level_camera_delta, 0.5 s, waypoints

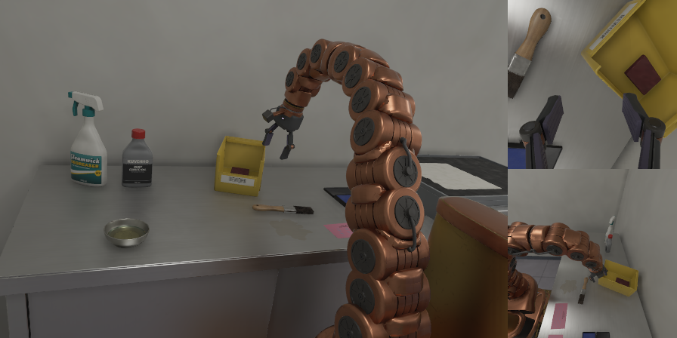R 111 327 1135, -19 96 19, -69 -27 67, 67. Camera 493, 5 33 94, 99 -14 0

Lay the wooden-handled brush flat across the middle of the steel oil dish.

R552573431462555517500
